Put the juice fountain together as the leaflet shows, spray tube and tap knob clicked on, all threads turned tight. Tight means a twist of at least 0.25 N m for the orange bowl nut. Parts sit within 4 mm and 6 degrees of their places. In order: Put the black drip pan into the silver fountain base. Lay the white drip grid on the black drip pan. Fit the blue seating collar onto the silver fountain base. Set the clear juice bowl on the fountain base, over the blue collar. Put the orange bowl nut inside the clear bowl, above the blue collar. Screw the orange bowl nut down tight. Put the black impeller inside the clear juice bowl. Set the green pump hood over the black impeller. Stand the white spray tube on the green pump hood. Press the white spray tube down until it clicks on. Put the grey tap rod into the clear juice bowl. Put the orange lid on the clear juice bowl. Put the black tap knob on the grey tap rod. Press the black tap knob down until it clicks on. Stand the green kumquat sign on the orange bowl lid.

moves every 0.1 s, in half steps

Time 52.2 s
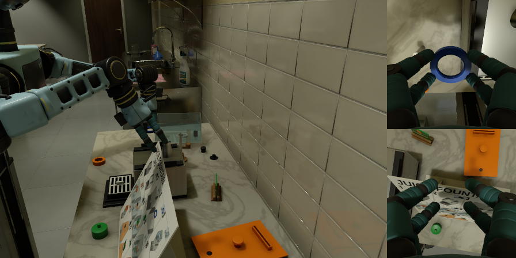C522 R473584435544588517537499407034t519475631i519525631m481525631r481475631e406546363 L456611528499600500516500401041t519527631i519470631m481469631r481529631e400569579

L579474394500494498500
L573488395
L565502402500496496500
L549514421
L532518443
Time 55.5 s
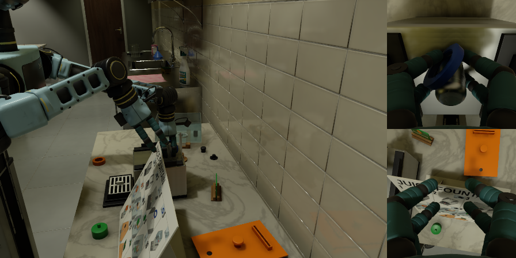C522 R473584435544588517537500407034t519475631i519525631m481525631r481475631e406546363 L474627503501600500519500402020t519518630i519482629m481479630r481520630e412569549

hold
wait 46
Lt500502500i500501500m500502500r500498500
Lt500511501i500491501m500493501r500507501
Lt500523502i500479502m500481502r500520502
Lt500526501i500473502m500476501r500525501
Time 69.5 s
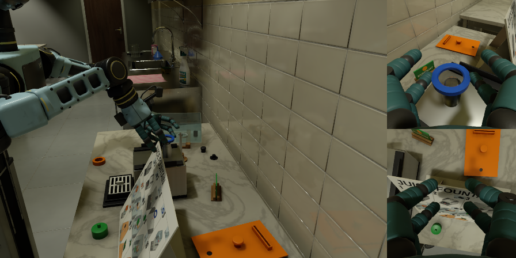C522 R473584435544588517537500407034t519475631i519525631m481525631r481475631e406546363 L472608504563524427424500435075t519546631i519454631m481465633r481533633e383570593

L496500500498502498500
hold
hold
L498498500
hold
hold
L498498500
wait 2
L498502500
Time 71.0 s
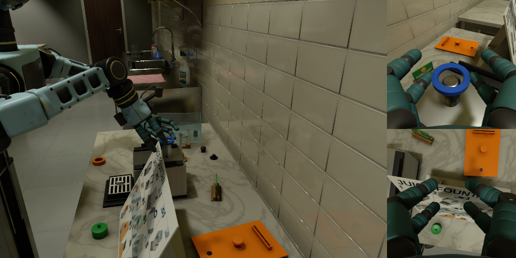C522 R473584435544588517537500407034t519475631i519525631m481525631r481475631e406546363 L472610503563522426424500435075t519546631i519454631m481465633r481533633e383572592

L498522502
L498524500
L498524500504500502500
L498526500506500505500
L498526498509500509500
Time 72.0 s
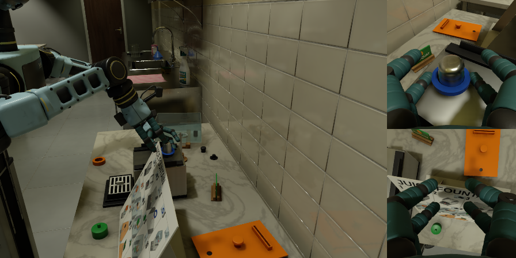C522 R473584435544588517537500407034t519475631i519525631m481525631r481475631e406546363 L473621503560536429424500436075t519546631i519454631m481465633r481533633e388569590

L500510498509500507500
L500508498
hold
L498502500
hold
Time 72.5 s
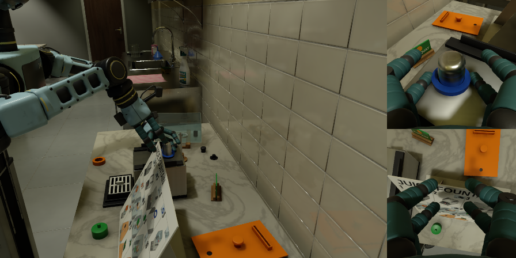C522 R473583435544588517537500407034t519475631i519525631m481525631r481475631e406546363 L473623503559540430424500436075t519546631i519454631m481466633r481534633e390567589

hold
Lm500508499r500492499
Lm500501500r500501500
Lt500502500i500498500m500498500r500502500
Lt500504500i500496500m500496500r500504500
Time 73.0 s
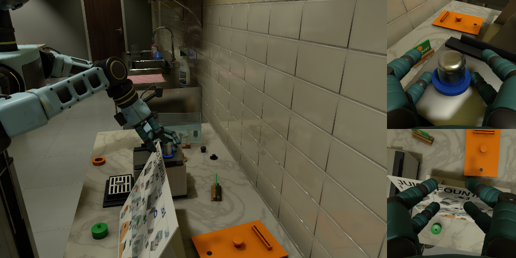C522 R473584435544588517537500407034t519475631i519525631m481525631r481475631e406546363 L473623503559540430424500436076t519546631i519454631m481464633r481535633e390567589

Lt500501500i500499500
Lt500497500i500502500
Lm500491499r500511499
Lt500498500m500492498r500509498
Lm500494498r500506498
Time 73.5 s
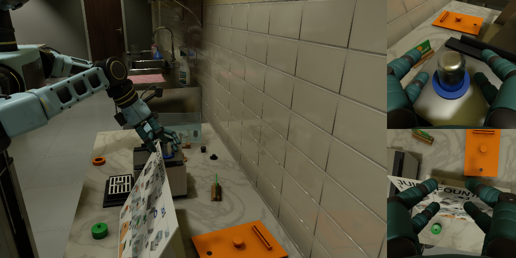C522 R473584435544588517537500407034t519475631i519525631m481525631r481475631e406546363 L473623503559540430424500436075t519545631i519454631m481457633r481544633e390567589

hold
Lm500500499
hold
L498496500t500501500m500499500
L498482500m500499500
L498464500
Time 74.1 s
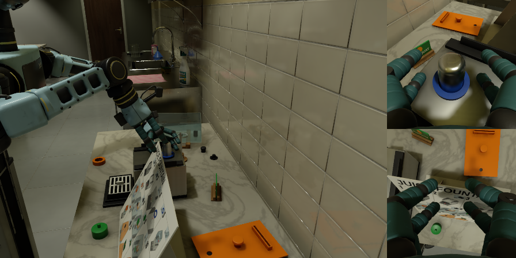C522 R473584435544588517537500407034t519475631i519525631m481525631r481475631e406546363 L473621503559540430424500436075t519546631i519454631m481454631r481545631e390567589

L498448502
L498438502
L496440500500496502500
L496446498504492504500
L495450491507482513500
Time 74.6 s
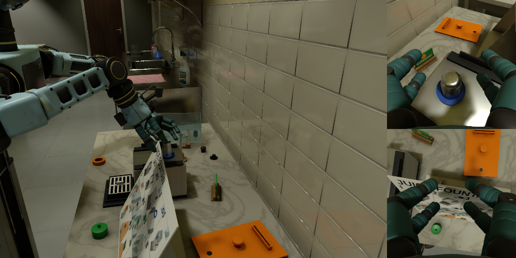C522 R473584435544588517537500407034t519475631i519525631m481525631r481475631e406546363 L473610503561542433426500433075t519546631i519454631m481454631r481545631e390560592

L494450485510472519500e496518498
L490452479513460526500e510524485
L487452474517452528500
L485452470519444530500
L483454468519442532500
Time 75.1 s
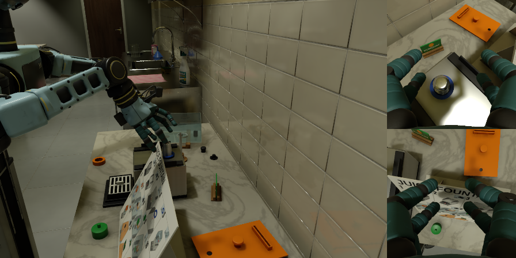C522 R473583435544588517537500407034t519475631i519525631m481525631r481475631e406546363 L471601498567561458450496414075t519546631i519454631m481454631r481545631e393563588

L484454464519442532500
L482458464519448530500
L481462466516458524500
L483470474512468519500
L488482485
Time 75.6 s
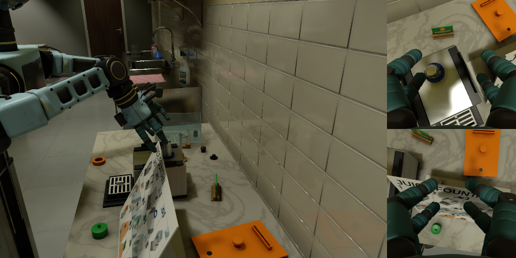C522 R473584435544588517537500407034t519475631i519525631m481525631r481475631e406546363 L468594492564576487480499402075t519546631i519454631m481454631r481545631e407558573

L493490493
hold
hold
hold
hold
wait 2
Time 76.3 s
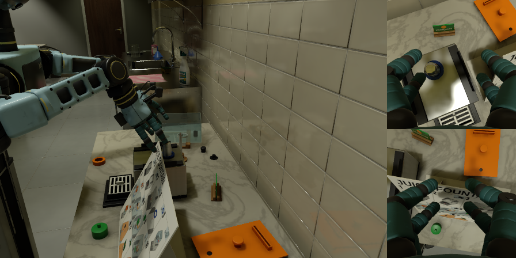C522 R473584435544588517537500407034t519475631i519525631m481525631r481475631e406546363 L468593491563577489482500402075t519546631i519454631m481454631r481545631e409557570

L498500504
hold
hold
L498500502
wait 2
B501501503
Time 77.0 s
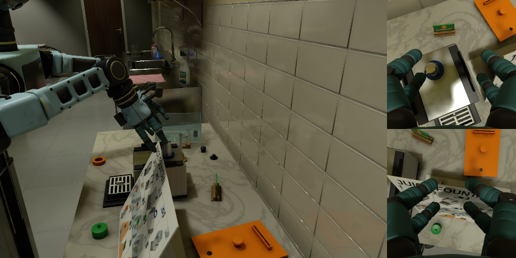C522 R473584435544588517537500407034t519475631i519525631m481525631r481475631e406546363 L468593492563577489482500402075t519546631i519454631m481454631r481545631e409558570

B505506511
B511512523
B517519536
B521525547
B525531556
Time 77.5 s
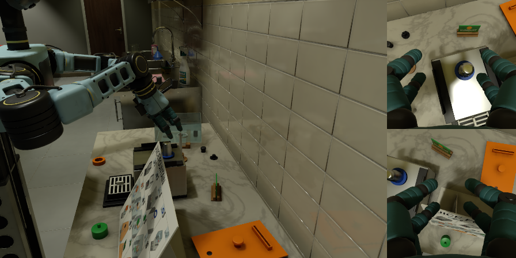C522 R483584463541588523549500413034t519475631i519525631m481525631r481475631e423546380 L471593518563577497495500400075t519546631i519454631m481454631r481545631e403558586

B529535563
B531538570
B532540574
B533542576
B533542576
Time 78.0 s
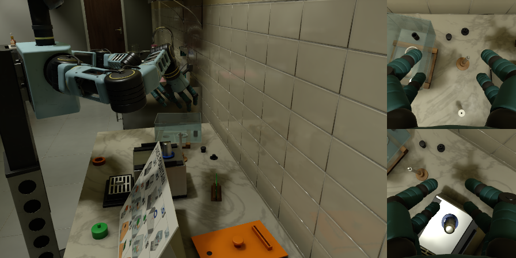C522 R493584526534588533570500429034t519475631i519525631m481525631r481475631e456546428 L466593576562577514522500402075t519546631i519454631m481454631r481545631e383558622

B532541574
B531538570
B528535564
B524530556
B520525546
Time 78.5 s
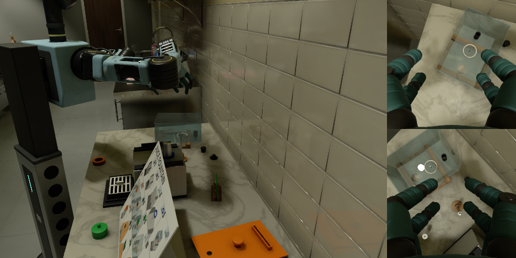C522 R486584584525588540585499448034t519475631i519525631m481525631r481475631e475546481 L448593626557577528545499411075t519546631i519454631m481454631r481545631e356558651

B516519535
B511512524
B506505512
hold
hold
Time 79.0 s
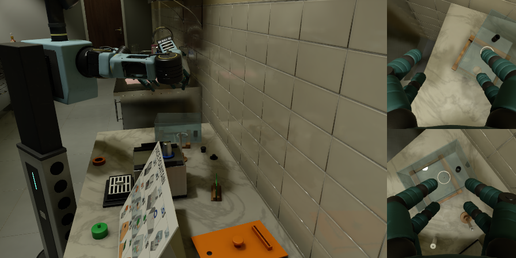C522 R482583597522588541588500453034t519475631i519525631m481525631r481475631e478546498 L442593637555577532550500413075t519546631i519454631m481454631r481545631e346558658

hold
hold
hold
R508510511496496501500i500499500m500498499 L499504496496494501500t500492500i500509500m500508500r500492500
R524524519489490503500t500507498i500488497m500487496r500512497 L502510484491486505500t500489500i500513500m500512500r500489500
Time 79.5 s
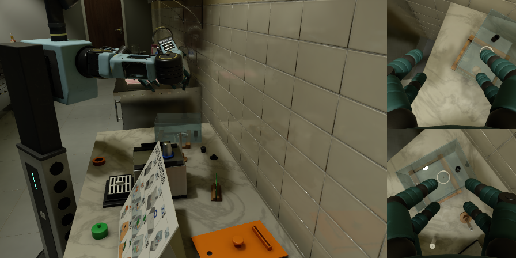C522 R483584597522588541589500454033t519475631i519525631m481525631r481475631e478546499 L442594636555577532551499414072t519544631i519456631m481455631r481544631e347558658

R546546534477478505500t500502500i500498500m500498500r500502500 L508516473484472510500t500489500i500512500m500512500r500489500
R564562550466466508500t500510497i500485495m500484495r500515495 L511522468477462514500t500488500i500512500m500512500r500489500
R574572560457458510500t500498502i500504502m500505502r500496502 L512524466471454516500t500488500i500512500m500512500r500488500
R576576565453454512500 L511526468468450519500t500498500i500502500m500502500r500498500
R575576564455452510500t500495502 L508524468466448519500t500490497i500516496m500516496r500483496
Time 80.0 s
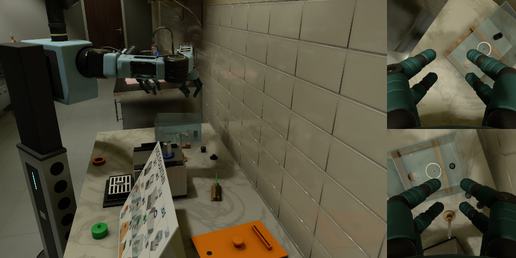C522 R498598608506598519598498479026t519478631i519520631m481521631r481480631e482550519 L445599630536588530575492434040t519528631i519472631m481471631r481529631e357560652

R571572560457456510500i500504501m500504501r500496501 L508522468466446519500t500496500i500505500m500505500r500494500
R556560547467466506500 L508520468467446518500t500486497i500518495m500519495r500481495
R539544535477476502500 L508522468468448519500t500501501i500499501m500500501r500500501
R522524520 L509522466468448519500t500502500i500496501m500497501r500504501
R508510509496494498500 L509524466468448519500t500505501
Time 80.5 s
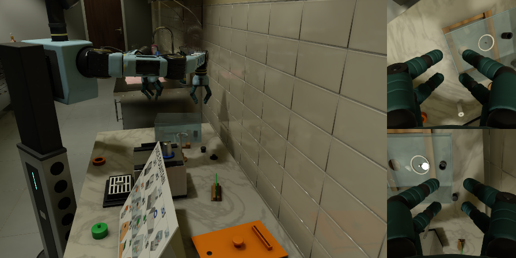C522 R508609616500600500600500499029t519477631i519523631m481523631r481477631e479552544 L447604623513598517595492469026t519522630i519480630m481480630r481520630e368562643

L509524466469450516500
L508524468471454516500i500498501
L506522472476462512500
R497498500 L505518479484472510500
L502510487491484505500
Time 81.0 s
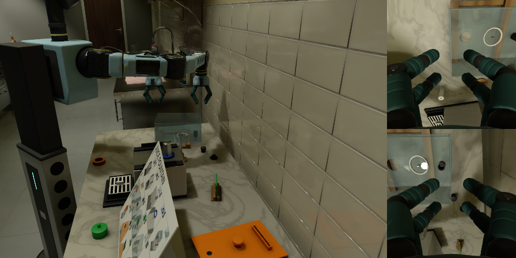C522 R508609616500600500600500500029t519477631i519523631m481523631r481477631e478553545 L448609617500600501600500498030t519523631i519477631m481477631r481523631e374564635

hold
L497500497
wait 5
R494496500
hold
hold
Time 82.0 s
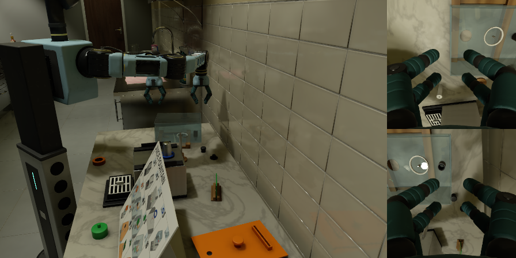C522 R508609616500600500600500500029t519477631i519523631m481523631r481477631e478553545 L449609616500600500600500500030t519523631i519477631m481477631r481523631e375565634

R496498498
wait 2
R497516497 L496516498499500499500
R496534496 L494534497
R496558496 L494558497
R497574494 L494574494
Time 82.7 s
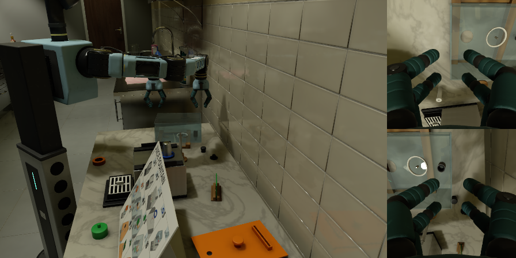C522 R508614616500600500600500500029t519477631i519523631m481523631r481477631e478554545 L448614616500600500600500500030t519523631i519477631m481477631r481523631e374567634

R499580496 L496580496
R499578496 L496578496
R497572497 L496572498
R496566498 L496566498
R496558498 L496558498
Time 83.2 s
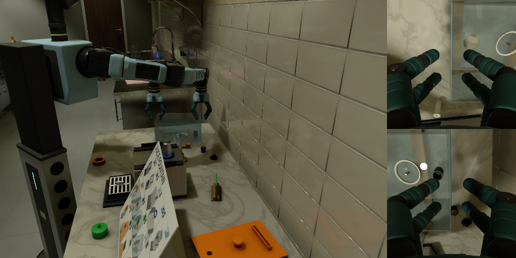C522 R508632615500600500600500500029t519477631i519523631m481523631r481477631e476561546 L448632615500600499600500500030t519523631i519477631m481477631r481523631e373573631

R496548498 L496548498
R496530498 L496530498
hold
hold
hold
hold
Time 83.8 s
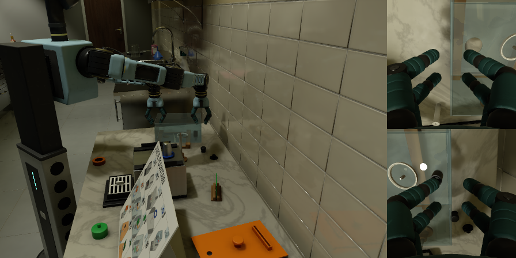C522 R508637615500600500600500500029t519477631i519523631m481523631r481477631e475564548 L448637615500600500600500500030t519523631i519477631m481477631r481523631e373575630

Rt500505500i500495500m500495500r500505500 Lt500496500i500505500m500504500r500495500
hold
Rt500505500i500495500m500495500r500505500 Lt500496500i500505500m500504500
Rt500505500i500495500m500495500r500505500 Lt500496500i500505500m500504500r500495500
Rt500505500i500495500m500495500r500505500 Lt500496500i500505500m500504500r500495500
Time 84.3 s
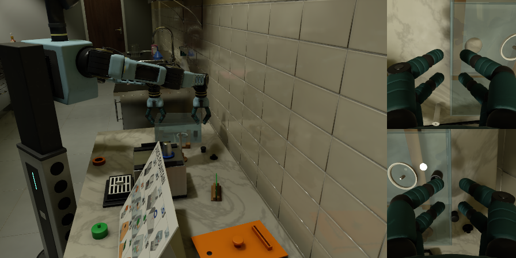C522 R508637615500600500600500500016t519484631i519517631m481517631r481483631e475564548 L448637615500600500600500500018t519517631i519483631m481482631r481517631e373575630

Rt500505500i500495500m500495500r500505500 Lt500496500i500505500m500504500r500495500
Rt500505500i500495500m500495500r500505500 Lt500496500i500505500m500504500r500495500
Rt500505500i500495500m500495500r500505500 Lt500496500i500505500m500504500r500495500
Rt500505500i500495500m500495500r500505500 Lt500496500i500505500m500504500r500495500
Ri500495500m500495500r500505500 Lt500496500i500505500m500504500r500495500
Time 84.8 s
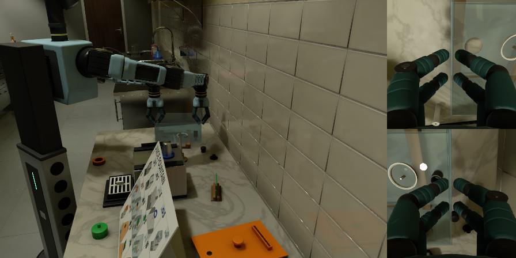C522 R508637615500600500600500500003t519490632i519510631m481509631r481490631e475564548 L448637615500600500600500500005t519511631i519490631m481488631r481510631e373575630

Rt500500499i500495500m500495500r500505500 Lt500496500i500505500m500504500r500495500
Rt500502499i500499499m500499499r500502499 Lt500496500i500505500m500504500r500499500
Rt500510496i500488494m500488494r500512494 L497500500t500498501i500501500m500499501
Rt500517492i500478487m500478487r500524486 Lt500494497i500512494m500510495r500488494
R497498500t500521488i500471481m500471481r500530480 Lt500486492i500523486m500521488r500476486
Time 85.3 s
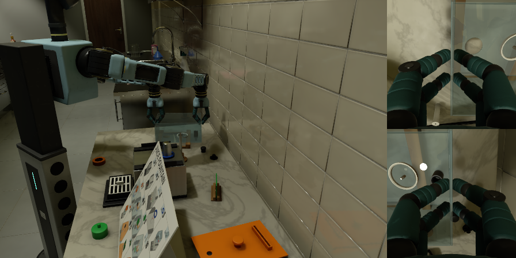C522 R508637615500600500600500500000t519493631i519507630m481507630r481493631e475564548 L448637615500600500600500500000t519508631i519493631m481493630r481508631e373575630

Rr500529481 Lt500481488i500530479m500528482r500469480
Rt500519489 Li500529480m500525484
Lr500471481
Lt500483490
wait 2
R496484498 L494484500e500504497
R494470497500502500500 L494470503500502500500e498496504
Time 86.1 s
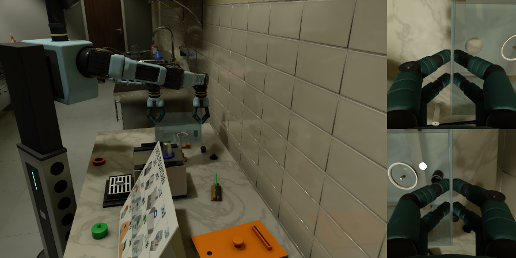C522 R508636615500600500600500500000t519493630i519507630m481507630r481493630e475564548 L448636615500600499600500500000t519507630i519494630m481494629r481507630e373575630

R489448497500508500500 L487450512500508500500e493490518
R476434495500514500500 L478436526500516500500
R458424493500526500500 L462426550501528499500
R439420492500538500500 L449422571500538500500
R427418490500548500500 L443418585500546500500
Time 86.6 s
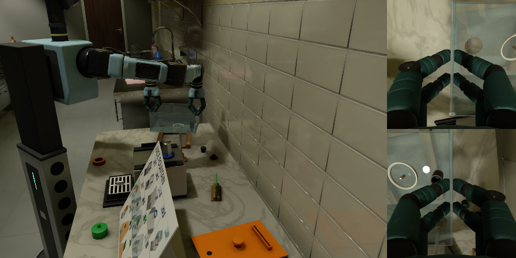C522 R501623614500600500599500484000t519493630i519507630m481506630r481493630e478559542 L443623624501600499599499484000t519507630i519494630m481494629r481507630e368572638

R418416490500552500500 L443418591500550500500
R411418491500552500500 L446418594500554500500
R407420492499552501500 L447422592501554501500
R403422494499554501500 L451424591501554501500
R401426495499554501500e503472503 L457426588500552500500
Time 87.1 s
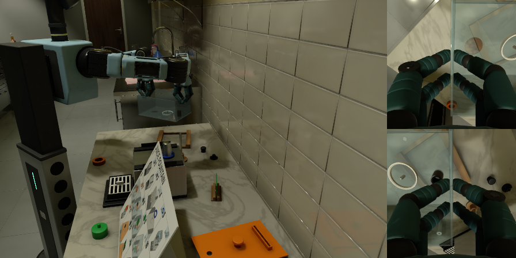C522 R483607613501600501586500449000t519493630i519507630m481506630r481493630e481554536 L432607644500600500586500448000t519507629i519494630m481494629r481507630e357564651

R398434498499552501500e500480511 L460436585500552500500
R398448498499550501500e498484516 L463448580500550500500
R407462501499546501500 L469464569500546500500
R418476501499540501500 L475476557501538501500
R436486503499530501500 L481486543501530501500
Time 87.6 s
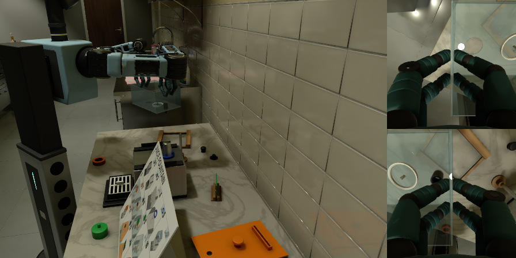C522 R466598613501600500566500425000t519493630i519506630m481506630r481493630e481551538 L426598658500600499566499425000t519507629i519494630m481494629r481507630e351558656

R453492500500522500500 L487492529501520501500
R472496499 L491496517500512500500
hold
hold
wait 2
Lm500524485
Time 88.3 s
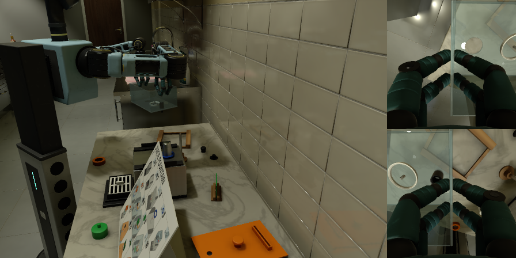C522 R460598614501600500559500419000t519493630i519506630m481506630r481493630e480551540 L425598662500600499559500419000t519507630i519494630m481494629r481507630e350557657

R499490499e500492503 L497490497e503496497
R499476499e500478503 L497476497e503482497
R497458497e500462503 L497460497e503466497
R497444497e500450503 L497444497e504450499
R497438497e500448503 L497438497e504448499
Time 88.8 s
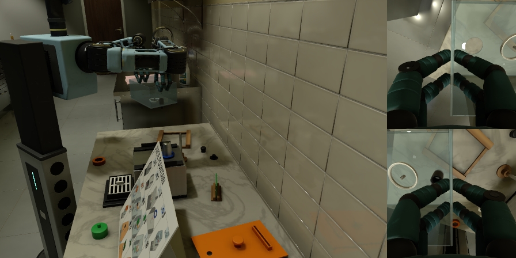C522 R460591614501600500559500419000t519493630i519507630m481506630r481493630e480546540 L425591662500600499559500419000t519507630i519494630m481494629r481507630e350552657

R497444497e498454504 L496444498e504450499
R497444497e498452504 L496444498e504450499
R499448499e500452503 L497448500e501450499
R499452499e500454503 L497452500e501452499
R499452499t500518490m500472481e500454503 L496452498e501454499
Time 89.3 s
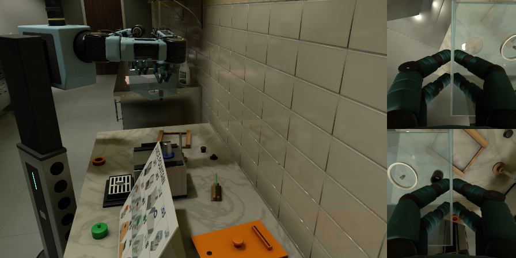C522 R460580614501600500559500419000t519493630i519506630m481506630r481493630e480536540 L425580662500600499559500419000t519507630i519494630m481494629r481507630e350542657

R497452497e500454503 L496452498e501452499
R497450497e500452503 L496450498e501452499
R497450497e500454503 L496450498e503452497
R497450497e500450503 L496450498e503450497
R497456497e499450501 L496456498e501450499
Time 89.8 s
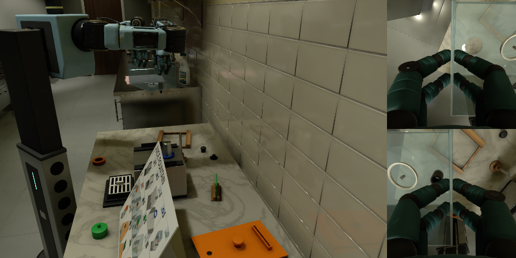C522 R460571614501600500559500419000t519493630i519506630m481506630r481493630e480526540 L425570662500600499559500419000t519507630i519494630m481494629r481507630e350532657

R497468497e499464501 L496468498e501464499
Re498482504
hold
Li500529480m500523486
L497498500
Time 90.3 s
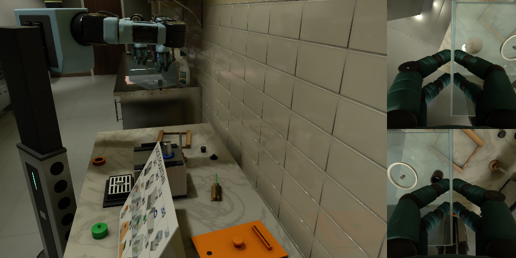C522 R460568614501600500559500419000t519493630i519506630m481506630r481493630e480521540 L425568662500600499559500419000t519507630i519494630m481494629r481507630e350527657

hold
hold
hold
B498498495
B495496487
B492493477
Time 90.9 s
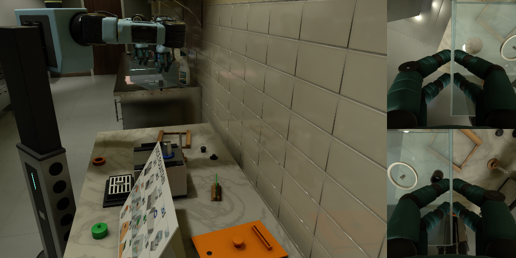C522 R461568610501600500557499418000t519493630i519506630m481506630r481493630e480521537 L428568659500600499557499418000t519507630i519494630m481494629r481507630e352527656

B489490467
B486487458
L500496492 B483485451
B481483444
B479481437
